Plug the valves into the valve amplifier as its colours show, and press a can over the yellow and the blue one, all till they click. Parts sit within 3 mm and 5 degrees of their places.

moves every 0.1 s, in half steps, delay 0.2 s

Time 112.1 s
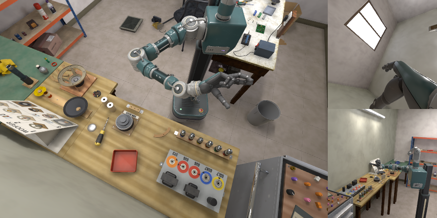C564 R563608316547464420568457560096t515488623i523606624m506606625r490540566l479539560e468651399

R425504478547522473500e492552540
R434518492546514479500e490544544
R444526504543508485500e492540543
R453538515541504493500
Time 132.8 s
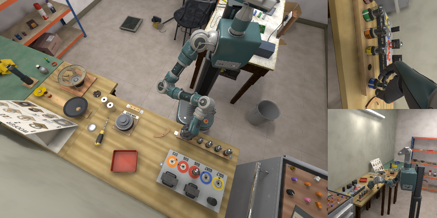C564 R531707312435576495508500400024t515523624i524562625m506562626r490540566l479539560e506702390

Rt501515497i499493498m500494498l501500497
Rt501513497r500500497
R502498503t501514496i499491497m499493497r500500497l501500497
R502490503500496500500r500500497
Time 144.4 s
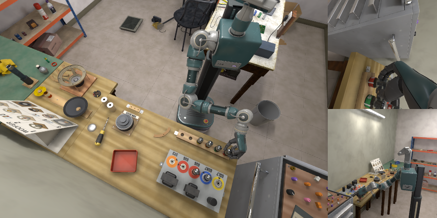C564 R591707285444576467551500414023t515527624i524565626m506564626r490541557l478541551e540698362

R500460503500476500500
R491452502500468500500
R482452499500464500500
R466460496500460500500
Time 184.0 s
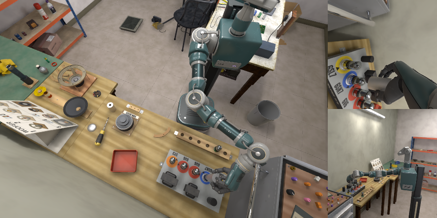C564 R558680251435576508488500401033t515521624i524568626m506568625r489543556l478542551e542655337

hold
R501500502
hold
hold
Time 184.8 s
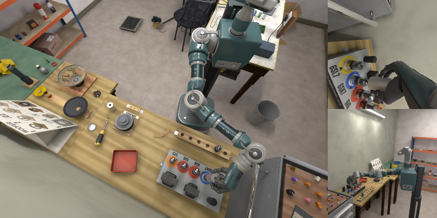C564 R558683251436577507489500401033t515521624i524568626m506568625r489543556l478542551e540656338

R502532506498500494500
R501542504
R502544503
R501540502
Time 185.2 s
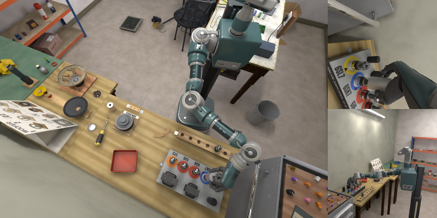C564 R558689252439579506489498401033t515521624i524568626m506568625r489543556l478542551e539661339

R502530503
R502520503
hold
R501502502
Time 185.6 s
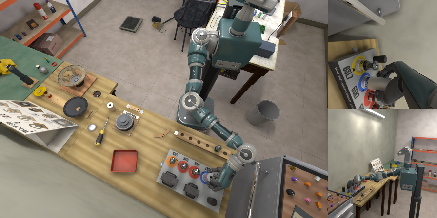C564 R558696252439579506489498401033t515521624i524568626m506568625r489543556l478542551e539664340

hold
R501498502
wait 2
R501502502
R501506502
R500510503
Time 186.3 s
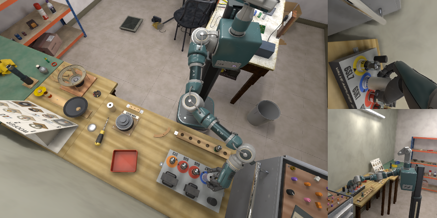C564 R558697252439579506489498401033t515521624i524568626m506568625r489543556l478542551e539664340

R502510503
R501510502
R501508502
R501508502
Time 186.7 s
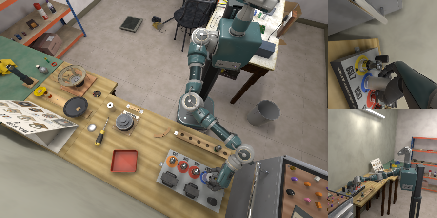C564 R557699252439579506489498401033t515521624i524568626m506568625r489543556l478542551e539665340

R502508503
R502508503
R501506502
hold
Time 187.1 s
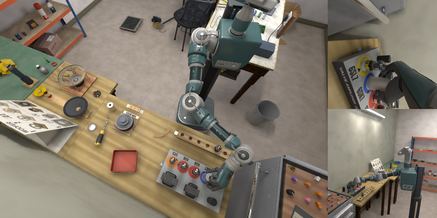C564 R557701252439579505489498401033t515521624i524568626m506568625r489543556l478542551e540666341

hold
Rt501517497i498490498m501493498
R500506503t503527493i498485496m500489496r500500501l501499501
R500510503t504535489i498481494m500485494
R501514504i498481494
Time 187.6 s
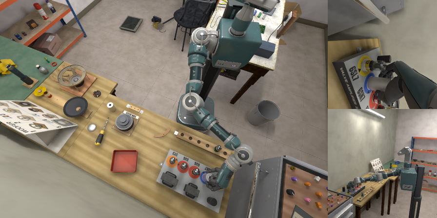C564 R558701252439579505489498401032t514520624i523568626m506568625r489543556l478542551e540666341

R500518503t505535488r500501499l500500499
R500520503t506535488i497481494m499485494
R500524503t508535488
R498526504
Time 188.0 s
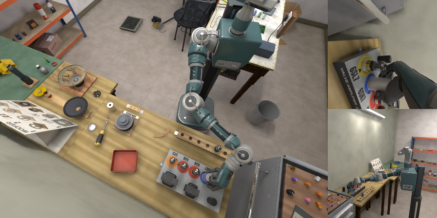C564 R558702252439579505489497401031t511521624i524567625m507568625r490543556l478541551e540666341

R498528504
R498530504t507535488i498482494
R498532504
R497534505
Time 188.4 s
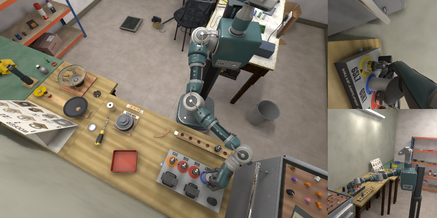C564 R558702252438579504489497401031t511521624i523566625m506567624r490543556l478541551e541667341

hold
hold
R497522505t508533490i498484495m500487495
R497510505t507528492i499487496m500489496
R495498504t507524494i499488497m500491497e492492496
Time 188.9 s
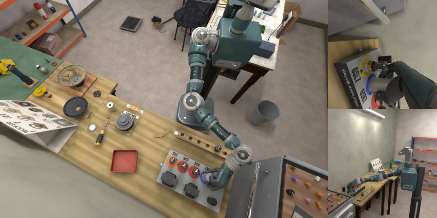C564 R558702252438579504489496401031t510521624i523566625m506567624r490543556l478541551e541667341

R497488505t506522495i499490497m500492497
R498488504t504520496i499490498m500493498
Rt502519496i498491498
Rt501518496m500494498
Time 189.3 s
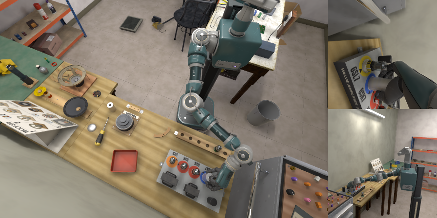C564 R558702252439579505489498401032t513520624i525567625m506567625r490543556l478541551e539666341

Rt501517496
Rt500513498i499493499m500496499
R501496504t500504500i500498500m500498500
R500498503t500499500i500501500m500501500
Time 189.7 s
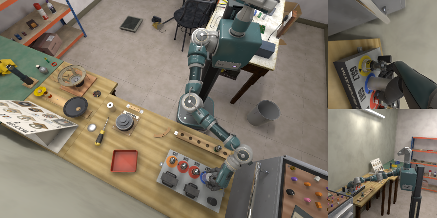C564 R558701252439579505489498401033t514520624i524568626m507568625r490543556l478541551e539666341

R500498503t500499500
R501494502t499498499i500501499m500502499
R504486502t499498500i500502500m500502500
R504476502500502500500t500496500i500506500m500506500r500499501l500499501
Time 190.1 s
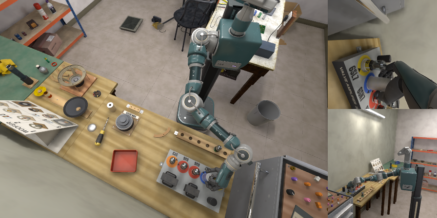C564 R557701252439579505489498401037t514518625i525570626m507569625r490543556l478541551e539666341

R502456503501504502500t501498500i499506500r500499502
R498438507501504502500t501501500i499503500r500498506l501499505
R484434515501504502500t501497500i499506500m499507500r500499504l501499504
R464446528501506502500t501496500i500506500m499507500r500499507l501498504
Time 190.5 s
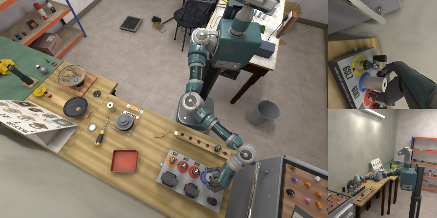C564 R557692252438578507487499401045t514516624i524576626m507575625r490542558l478540553e539662339

R441466544501506502500r500499505l501499504
R423484558500506500500m500502500r500499503e414512527
R411496568500506500500r500500502l500501503e403514535
R408498570501508502500r500500501e407516543
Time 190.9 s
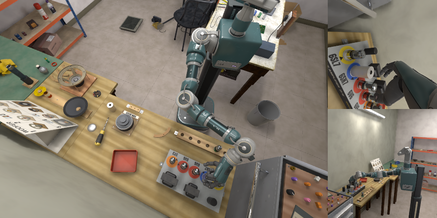C564 R546684261438578509483499401055t515512624i524581626m506582625r490540565l479538558e526662342

R409500572502508503500
R410500571501506502500
R409500569501506502500
R408500570501508502500
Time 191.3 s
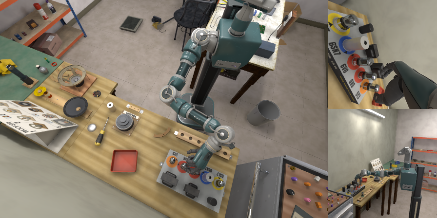C564 R526684275438578512479498402055t515512624i524582626m506582625r490540566l478539560e506665353

R408498570501508502500
R409498569501506502500e426496574
R409498569501506502500e430490576
R409498569501508502500e435488579
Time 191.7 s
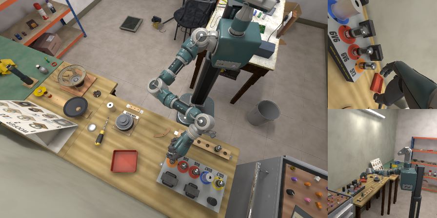C564 R506684290438577515474499403055t515512624i524582626m506582625r490540566l478539560e490666367

R409498569501508502500e439484584
R409500569501506502500
R409498569501506502500
R409498569501506502500
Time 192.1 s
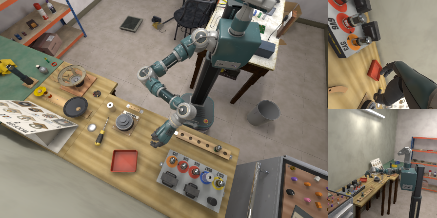C564 R486684304438577519470499405055t515512624i524582626m506582625r490540566l478539560e477663385

R409498569501506502500
R408498570501508502500
R409498569500508500500
R409498569500506500500
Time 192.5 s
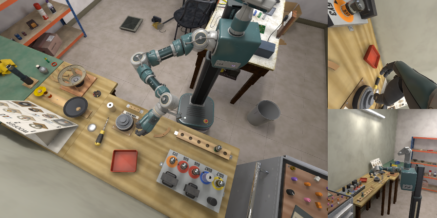C564 R466684319439576522465499406055t515512624i524582626m506582625r490540566l478539560e468656405

R409498569501506502500
R409498572501506502500
R409498569500506500500
R409498569500506500500
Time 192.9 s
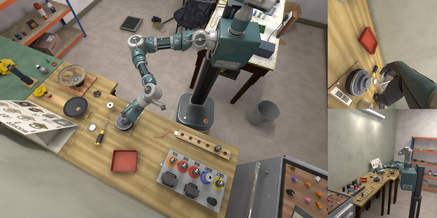C564 R447684333439575525461500408055t515512624i524582626m506582625r490540566l478539560e465642424

R409498569500506500500
R409500569500508503500
R419504562500508503500
R434514552
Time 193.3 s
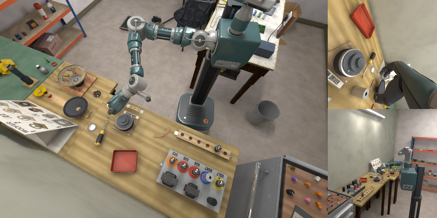C564 R427684348440575528457500410055t515512624i524582626m506582625r490540566l478539560e467627437

R456526535500504500500
R476538521500506500500
R492544509
R500542503501504502500
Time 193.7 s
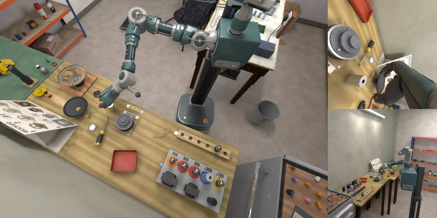C564 R416689356441575531453500412055t515512624i524582626m506582625r490540566l478539560e468623440

R503532500
R503522500
hold
hold
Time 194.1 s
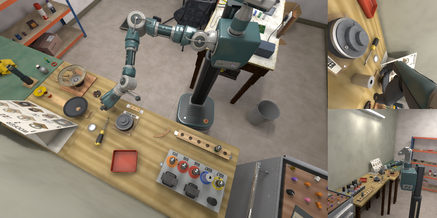C564 R416697356441574532452500412055t515512624i524582626m506582625r490540566l478539560e467626438

R503498500
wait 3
R508508501
R513520500498502501500
R511538501
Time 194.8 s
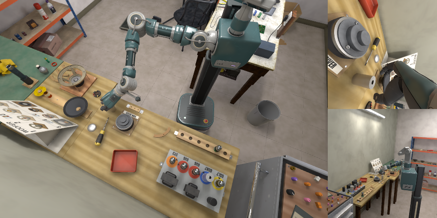C564 R416697356441574532452500412055t515512624i524582626m506582625r490540566l478539560e467627437

R506548501500500500500
R503548500
R501542502t500503500i500497500m500497500
R501526502t500505500i500495500m500495500
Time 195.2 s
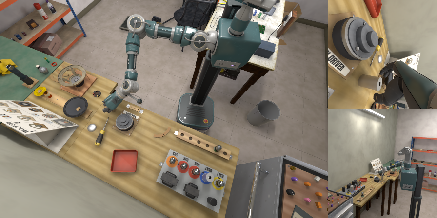C564 R417706356442574532451500413055t515512624i524582626m506582625r490540566l478539560e466631435

R504514502t500505500i500495500
R504504502t500504500i500494500m500495500
Rt500504500i500494500m500495500
R501498502t500504500i500493500m500495500
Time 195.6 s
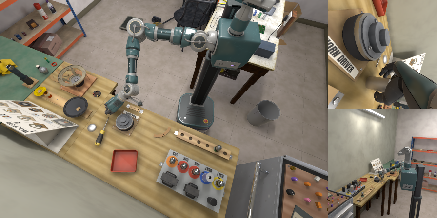C564 R417711356441574532451500413046t515516624i524577626m506577625r490540566l478539560e466633434

Rt500504500i500493500m500495500
Rt500504500i500493500m500495500
Rt500499500i500499499m500495500
Rm500495500
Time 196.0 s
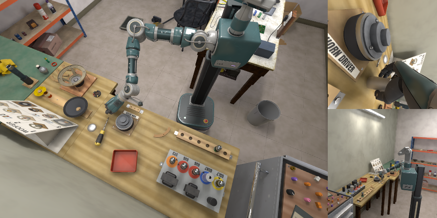C564 R417711356441574532451500413036t515519625i524569626m506571625r490540566l478539560e466633434

Rt500507499i499495499m500499500l501500499
Rt501514498i499492499m500499499r500500497l501500498
Rt501517497i499491499m500497498l501500497
Ri499491498m500495498r500500497
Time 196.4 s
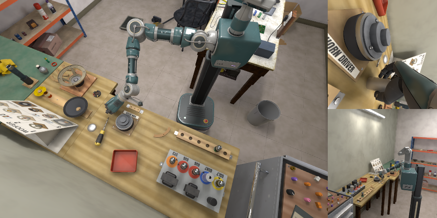C564 R417711356441574532451500413034t515518625i524567625m506568626r490540566l479539559e466633434

R501488502500498500500r500500497l500500497
R501476502500496500500r500500497
R502452503500494500500r500500497l500500498
R504434502500490500500r500500497l501501498
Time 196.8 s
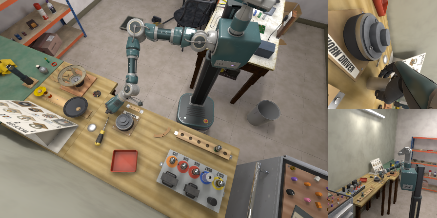C564 R417710356441574532452500412033t515520624i524567626m506569625r490540562l479539556e466631435

R504418502498486501500e512458534
R504410502498486501500r500501497l500501498
R507410499500486500500
R513416494502484499500
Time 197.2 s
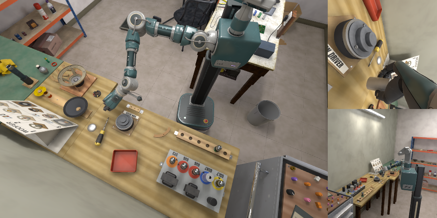C564 R417696356439574527459499409033t515520624i524567626m506569625r490540559l479540553e469623441

R531432481500484500500t502514497r500501499l500501499
R551452468500484500500
R573474453500484500500
R587488442500484500500r499501499
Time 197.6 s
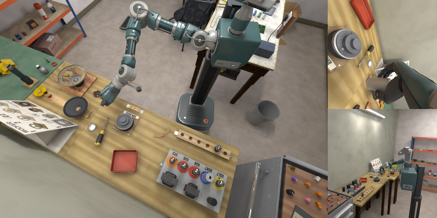C564 R422680353436574520470500405033t515520624i524567626m506569625r490541557l478541552e471618444

R595496436500484500500
R597500436500486500500
R599500435500486500500
R599498435500484500500
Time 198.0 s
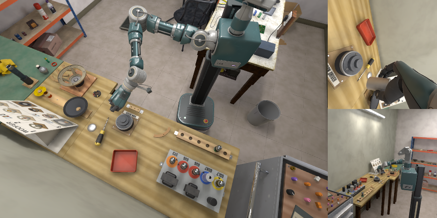C564 R439678340434574513481500402033t515520624i524567626m506569625r490542556l478542551e467626438

R596498435500484500500
R597498436500484500500
R598498433498484501500
R599498435498484501500e514572410
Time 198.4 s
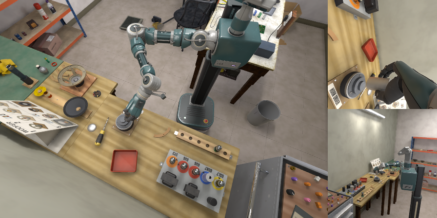C564 R459678326434575506492500400033t515520624i524567626m506569625r490542556l478542551e465643423

R599498435500484500500e519560408
R597496436500484500500
R597498436500484500500
R597498436500484500500
